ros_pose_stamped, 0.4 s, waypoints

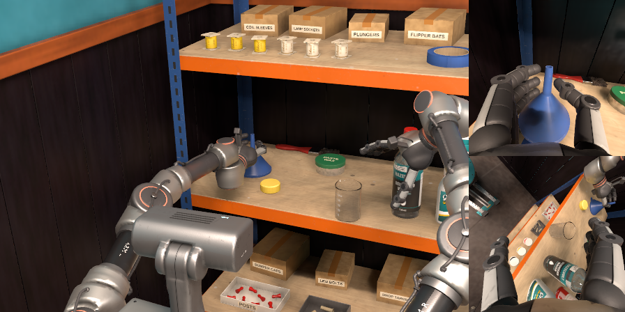R 684 -160 198, 9 66 -74, 58 57 58, 126, tips 0 -75 145, 23 74 147, 0 74 147, -23 74 147. L 981 332 97, 98 18 0, 18 -98 0, 22, tips 0 21 145, 23 -19 147, 0 -19 147, -23 -19 147. Base. Camera -659 -481 839, 81 43 -39, 45 -89 -5
right_pose: {position: {x: 0.6837, y: -0.1597, z: 0.1976}, orientation: {x: -0.303, y: -0.883, z: -0.352, w: 0.069}}
right_gripper: {position: 0.1261}
right_thumb: {thumb_x: 0.0000, thumb_y: -0.0753, thumb_z: 0.1451}
right_index: {index_x: 0.0230, index_y: 0.0737, index_z: 0.1467}
right_middle: {middle_x: 0.0000, middle_y: 0.0737, middle_z: 0.1467}
right_ring: {ring_x: -0.0230, ring_y: 0.0737, ring_z: 0.1467}
left_pose: {position: {x: 0.9810, y: 0.3316, z: 0.0975}, orientation: {x: -0.705, y: -0.062, z: -0.703, w: 0.065}}
left_gripper: {position: 0.0218}
left_thumb: {thumb_x: 0.0000, thumb_y: 0.0207, thumb_z: 0.1451}
left_index: {index_x: 0.0230, index_y: -0.0189, index_z: 0.1466}
left_middle: {middle_x: 0.0000, middle_y: -0.0189, middle_z: 0.1466}
left_ring: {ring_x: -0.0230, ring_y: -0.0189, ring_z: 0.1466}
base: {forward: 0.0000, left: 0.0000, turn_left: 0.000}

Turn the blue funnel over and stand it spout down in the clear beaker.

right_pose: {position: {x: 0.6835, y: -0.1595, z: 0.1978}, orientation: {x: -0.303, y: -0.883, z: -0.352, w: 0.069}}
right_index: {index_x: 0.0230, index_y: 0.0736, index_z: 0.1468}
right_middle: {middle_x: 0.0000, middle_y: 0.0736, middle_z: 0.1468}
right_ring: {ring_x: -0.0230, ring_y: 0.0736, ring_z: 0.1468}
left_pose: {position: {x: 0.9813, y: 0.3315, z: 0.0979}, orientation: {x: -0.705, y: -0.062, z: -0.704, w: 0.064}}
left_gripper: {position: 0.0000}
left_thumb: {thumb_x: 0.0000, thumb_y: 0.0142, thumb_z: 0.1452}
left_index: {index_x: 0.0230, index_y: -0.0111, index_z: 0.1466}
left_middle: {middle_x: 0.0000, middle_y: -0.0112, middle_z: 0.1466}
left_ring: {ring_x: -0.0230, ring_y: -0.0139, ring_z: 0.1462}
base: {forward: -0.0002, left: 0.0000, turn_left: 0.000}
